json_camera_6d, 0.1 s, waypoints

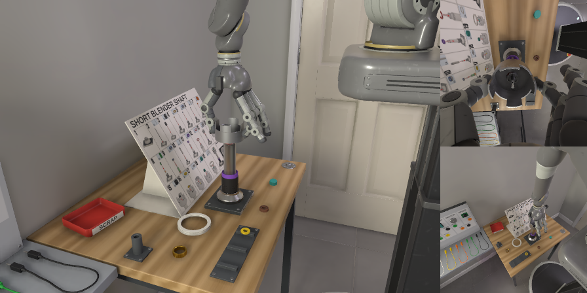R 28 -49 958, 2 93 36, 89 14 -43, 73, tips 0 -52 176, 30 95 176, 0 44 176, -30 103 174. Base. Camera 1326, -1 -93 -38
{"arm": {"position": [0.028, -0.049, 0.958], "rotation": [0.450, -0.335, 0.828, 0.893, 0.143, -0.427], "gripper": 0.073, "thumb": [0.000, -0.052, 0.176], "index": [0.030, 0.095, 0.176], "middle": [0.000, 0.044, 0.176], "ring": [-0.030, 0.103, 0.174]}, "base": [0.000, 0.000, 0.000]}

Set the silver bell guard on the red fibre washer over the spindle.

{"arm": {"position": [0.028, -0.048, 0.958], "rotation": [0.449, -0.346, 0.824, 0.893, 0.136, -0.430], "gripper": 0.059, "thumb": [0.000, -0.031, 0.173], "index": [0.030, 0.095, 0.176], "middle": [0.000, 0.014, 0.167], "ring": [-0.030, 0.109, 0.170]}, "base": [0.000, 0.000, 0.000]}
